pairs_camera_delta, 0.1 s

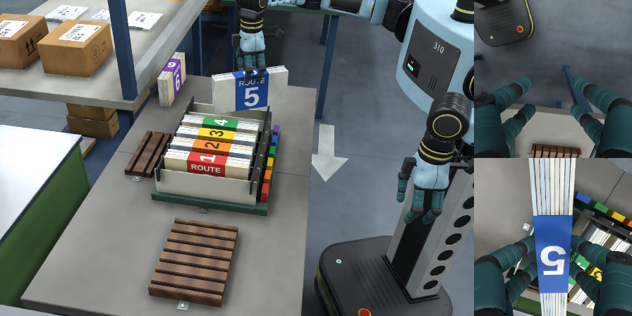R 38 -240 1253, 0 78 62, 28 60 -75, 30, tips 19 -23 130, 19 24 131, -19 24 131, -19 -23 130. L 363 100 898, -2 78 62, -4 62 -78, 43, tips 19 30 131, 19 -30 131, -19 -29 131, -19 30 132. Base. Camera 811, 2 -78 -62

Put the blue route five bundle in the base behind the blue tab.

R: position x=-51 y=+15 z=-18 rotation rx=+0.0 ry=+15.0 rz=+13.2 grip=-15 thumb thumb_x=+0 thumb_y=+12 thumb_z=-3 index index_x=+0 index_y=-19 index_z=-6 middle middle_x=+0 middle_y=-20 middle_z=-7 ring ring_x=+0 ring_y=+18 ring_z=-6 | L: position x=+0 y=+0 z=+0 rotation rx=+0.1 ry=+0.0 rz=+0.0 grip=+1 thumb thumb_x=+0 thumb_y=+0 thumb_z=+0 index index_x=+0 index_y=-1 index_z=+0 middle middle_x=+0 middle_y=+0 middle_z=+0 ring ring_x=+0 ring_y=+0 ring_z=+0 | base forward=+0 left=+0 turn_left=+0.0
